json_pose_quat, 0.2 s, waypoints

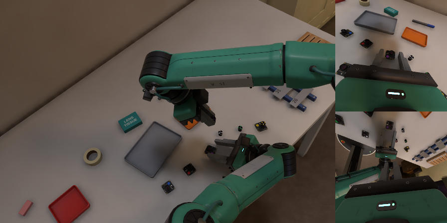R 671 -69 215, -35 -36 -86, 72 -69 0, 13. L 664 -83 29, 82 33 -46, 38 -93 0, 43. Camera 360 204 870, 51 -26 -82, -62 -77 -13
{"right": {"position": [0.671, -0.069, 0.215], "rotation": [0.101, 0.889, 0.378, -0.240], "gripper": 0.013}, "left": {"position": [0.664, -0.083, 0.029], "rotation": [0.100, -0.839, -0.163, -0.510], "gripper": 0.043}}

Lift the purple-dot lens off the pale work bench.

{"right": {"position": [0.671, -0.069, 0.216], "rotation": [0.101, 0.888, 0.378, -0.240], "gripper": 0.011}, "left": {"position": [0.664, -0.083, 0.018], "rotation": [0.097, -0.839, -0.162, -0.510]}}
